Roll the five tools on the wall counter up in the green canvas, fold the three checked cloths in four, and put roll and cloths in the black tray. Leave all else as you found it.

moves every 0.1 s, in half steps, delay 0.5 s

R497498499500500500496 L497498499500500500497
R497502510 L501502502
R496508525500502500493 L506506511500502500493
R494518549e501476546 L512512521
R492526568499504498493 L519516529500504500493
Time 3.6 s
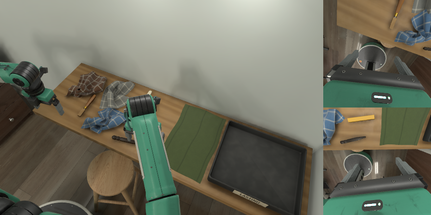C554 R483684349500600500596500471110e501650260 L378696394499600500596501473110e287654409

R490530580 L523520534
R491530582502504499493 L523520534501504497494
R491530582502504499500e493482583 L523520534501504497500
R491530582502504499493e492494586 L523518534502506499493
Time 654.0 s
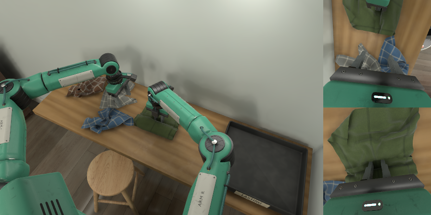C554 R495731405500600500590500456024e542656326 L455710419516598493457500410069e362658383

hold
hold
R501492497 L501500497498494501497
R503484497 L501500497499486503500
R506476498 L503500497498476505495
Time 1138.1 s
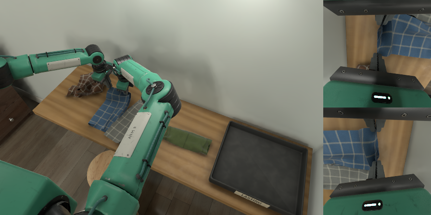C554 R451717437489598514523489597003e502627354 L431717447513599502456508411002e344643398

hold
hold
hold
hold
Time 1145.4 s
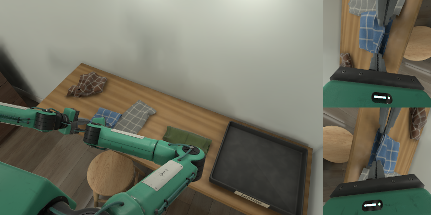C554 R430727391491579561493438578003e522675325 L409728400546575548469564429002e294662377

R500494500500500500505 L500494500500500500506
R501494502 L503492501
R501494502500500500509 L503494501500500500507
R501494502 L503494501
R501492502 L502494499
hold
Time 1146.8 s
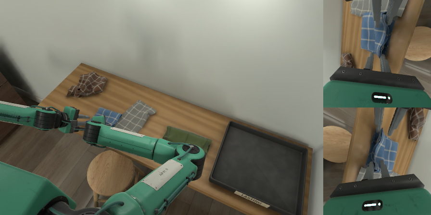C554 R430725392491579561493439579020e522674325 L409727401546575547470564429020e294661377

R533466493481504500500 L513466500485502512500
R537466498479506501500 L518466502483502512500
R546466503479508501500 L524466508484504514500e540464537
R550468510482506502504 L532468514485504512503e549466538
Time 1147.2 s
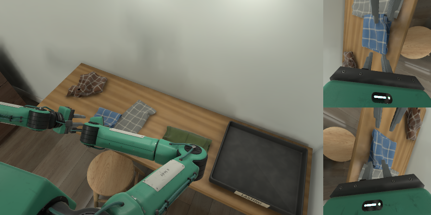C554 R431719386492580560494440579027e524671325 L405720397545576547469563429026e290656377

R553472518484506502500 L539472520485502512500
R551478518485504501500e522464496 L541476521487502511500
R540482518488504502500e516474497 L534482520490502508500
R531486515492502501500e509484497 L526486514495502504500
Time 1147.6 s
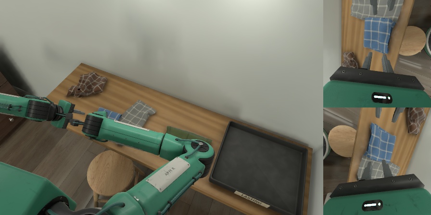C554 R438712385493587549497451587030e529665325 L408713397539584537463552423030e296650383

R515494505e504494499 L513492506
L503496503500500500500
R499498498 L499498498
hold
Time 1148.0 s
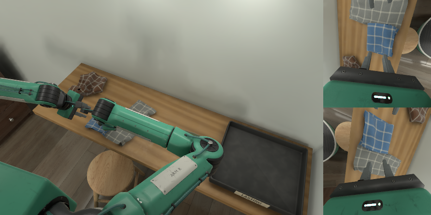C554 R447707389494592539500460592034e533659324 L415708401534590528458541419033e304646389

hold
hold
R515500505496506501500 L515500507497502503500
R530500513492514503500 L534500520496504506500
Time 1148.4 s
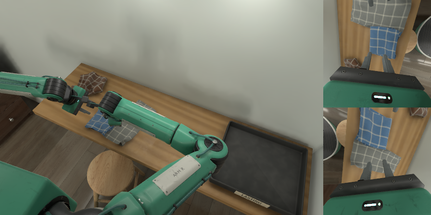C554 R451705391494593536501464593034e535657324 L418706404532591526456538419033e308644391

R549504525489520506500 L556502533493504511500
R560506532486524507500 L571506541492506513503
R563510535484526508500 L577508543490508514500
R561510534482528509500 L577510543489508512500
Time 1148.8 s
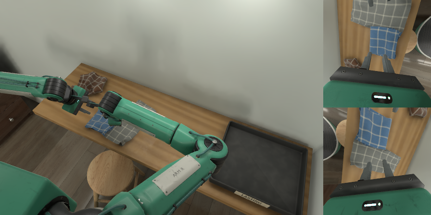C554 R452705391494593535502465594034e535657323 L419707404532592525456537418033e310644391

R556512533484528508500 L571510541489508512500
R552514535484528508500 L573512538489508512500
R549518536485526505500 L570516537489508512500
R549520536485528505500 L570522537489508512500
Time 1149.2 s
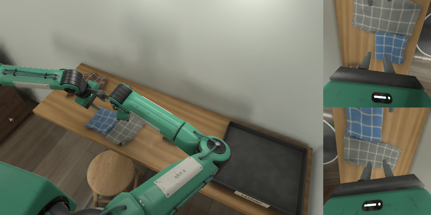C554 R462707397495596528517473595034e536657322 L431708411525595519450529419036e322644395

R547528537485528505500e480500522 L569528535488506513500
R544534533484528503500 L569534533488506513500
R537536532486526503500 L561538529487506511500
R531534527490522501500 L551536524491506510500
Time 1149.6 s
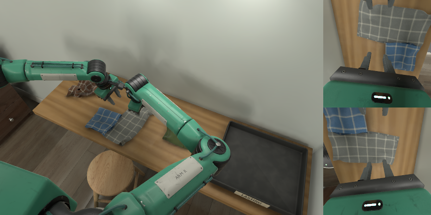C554 R473710405494598516537487592034e536657322 L447711420517598509443517420036e343644398

R519528519492516501500 L536528519494504506500
R513518512496512499500 L523520511496502506500
R504508505 L508510506
R500502500500502500500
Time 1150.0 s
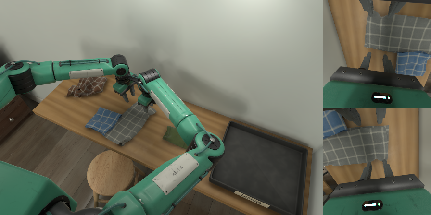C554 R484718414492600505557500582034e530658328 L463718429507600497437502422036e375647393

hold
hold
hold
hold
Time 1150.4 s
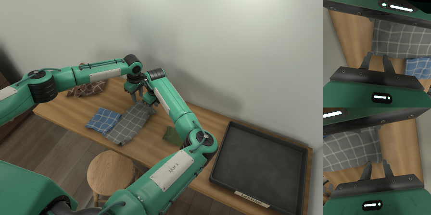C554 R488722417492600501564504577034e527659330 L469723432503600492436495424036e390649386

R497496499 L496496495
R496496499 L494496496
L493496498
R496498499
hold
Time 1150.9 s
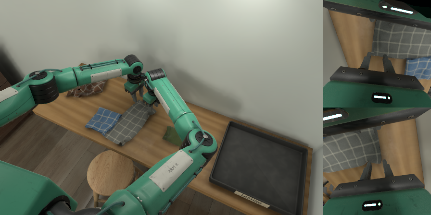C554 R488722417492600501564505577034e527659330 L469723432503600493436496423036e391649385

hold
R497502499 L497502497
R496508501 L497508497500500500503
R494516502 L496516499
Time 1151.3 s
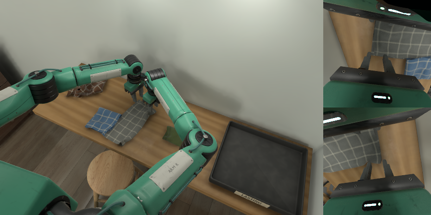C554 R487722418492600501564504577034e527659330 L469723432503600493436496423036e391649385

R494522502 L496522501
R494524502 L496524501499500498500
R494522502 L496524501
R494518502 L494520500
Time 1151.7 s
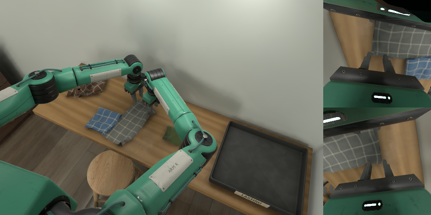C554 R487723418492600501564504577034e527659330 L469724432503600493436496423038e391649385

R494516502501500502503 L496516499500500500503
R496512501 L496512499
R497508499 L497508497
R497506499
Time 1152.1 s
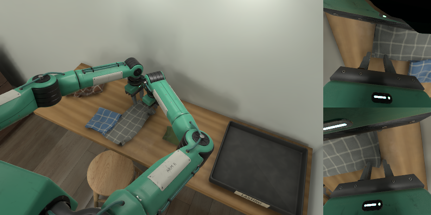C554 R486728419491600501564505577034e525661331 L469729433503600492436496423039e393651383

L495504498
hold
hold
hold
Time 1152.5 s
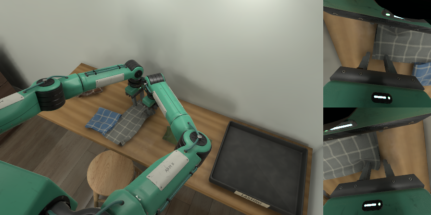C554 R486731419491600501564505577037e523663331 L469732433503600492436496423042e397653380

hold
R497506497502500499494 L494504494501500497493
R494506496502500499487 L493504492501500497486
L491504493
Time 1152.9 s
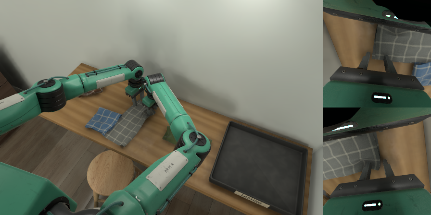C554 R486731419491600501564505576037e523663332 L469732433503600492436495423042e399653379

R496508495500500500493 L492504494500500500490
R495506493 L491504493500500500490
R495506493500500500493 L491504493500500500494
R495508493 L490504491
R493508492500500500494 L490504491500500500493
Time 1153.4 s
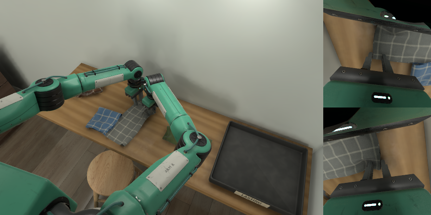C554 R485731419491600502564504577024e523663331 L469732433504600492436496423029e395653381

R493508492499500498494 L490504491500500500493
R494508494 L491506493
hold
hold
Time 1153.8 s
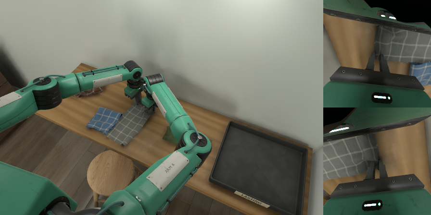C554 R485731419491600502564505576013e524663331 L468732432503600493436496424014e392654383

hold
hold
hold
R496500495500498500500 L494498496e502494499
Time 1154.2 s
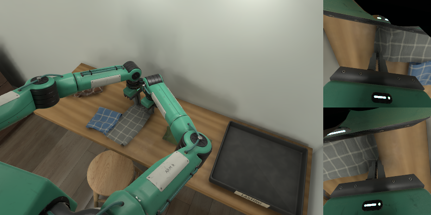C554 R484731418491600502564504576005e524663331 L467732431503600493436497424008e390654384

R495490493503496501500 L494486494499500498500e493490509
R495476493506494500500 L494474494501500497500
R495462491508490499495 L493462492504500494495
R492458490509488497500 L492456488504500494500
R492460490509486497500 L490458489504500492500
R490462489512484498500 L489460487506500492500
